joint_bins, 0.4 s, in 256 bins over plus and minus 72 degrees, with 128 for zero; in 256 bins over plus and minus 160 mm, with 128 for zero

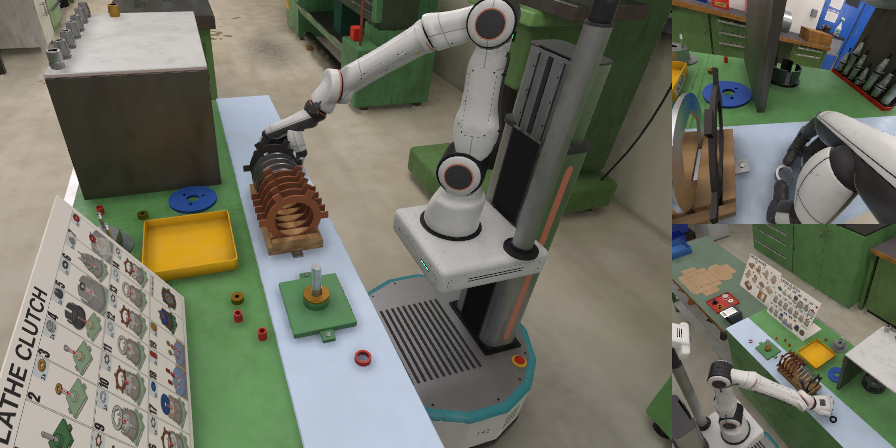R joints 41 -6 131 39 29 -43, 496 -232 832, 18 27 -95, 80 -60 -2, 12, tips 25 43 154, 25 89 156, 9 63 90, -14 60 80, -31 59 72. Torso joints 338. Base. Camera 718 904 1498, -27 -76 -59, -95 31 4

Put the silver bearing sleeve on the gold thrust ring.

129 122 125 117 137 133 16 128 125 129 127 130 129 128 128 128 128 128 128 128 128 128 128 128 128 128
